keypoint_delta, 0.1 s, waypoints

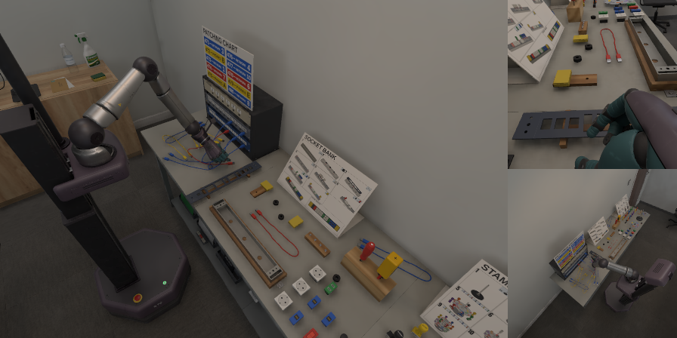R -118 972 1070, 60 77 22, 35 0 -94, 14, tips 15 26 125, 15 67 126, 6 44 74, -10 40 66, -21 39 60. Base. Camera 1842, 2 70 71, 100 -2 0

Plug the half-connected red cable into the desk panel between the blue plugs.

R505545508499500501497500510t500500500i500500500m500500500r500500500l500500501 B500500500
